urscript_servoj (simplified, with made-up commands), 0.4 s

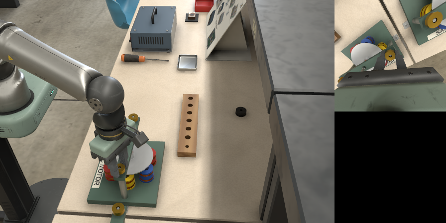R joints 62 45 42 75 -30 71 9, 527 -373 133, 0 0 -100, -46 -89 0, 25. Torso joints 525. Camera 726 -932 782, -10 76 -64, 99 10 -4
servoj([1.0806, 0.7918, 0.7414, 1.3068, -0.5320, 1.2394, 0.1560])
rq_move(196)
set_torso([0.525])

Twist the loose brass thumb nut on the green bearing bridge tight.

servoj([0.9861, 0.7419, 0.5613, 1.3084, -0.3968, 1.1987, 0.9602])
rq_move(210)
